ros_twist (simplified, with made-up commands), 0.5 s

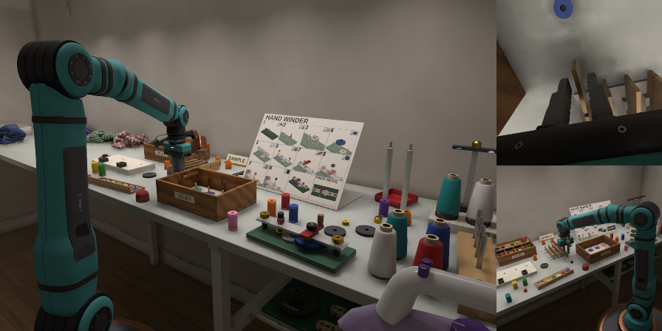R 489 401 846, 0 0 -100, -34 94 0, 22. Base. Camera 62 -814 1220, 51 82 -26, 85 -53 -1

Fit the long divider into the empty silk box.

twist: {linear: {x: 0.001, y: -0.001, z: -0.001}, angular: {x: 0.01, y: -0.01, z: 0.00}}
gripper: {position: 0.000}
cmd_vel: {linear: {x: 0.000, y: 0.000}, angular: {z: 0.000}}
